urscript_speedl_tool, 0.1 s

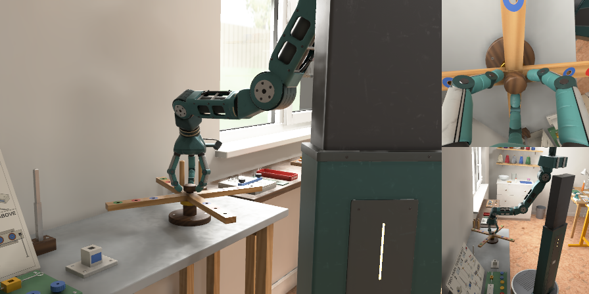R -87 312 1231, 0 99 -15, -5 -15 -99, 45, tips 0 -31 152, 27 15 152, -26 15 153. Base. Camera 412, 0 16 99, 100 -1 0

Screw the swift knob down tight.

speedl(in_tool([0.000, 0.000, 0.000, 0.01, 0.27, -2.00]), a=5)
rq_move(179)
set_thumb([0.000, 0.000, 0.000])
set_index([0.000, 0.000, 0.000])
set_middle([0.000, 0.000, 0.000])
set_base([0.000, 0.000, 0.00])
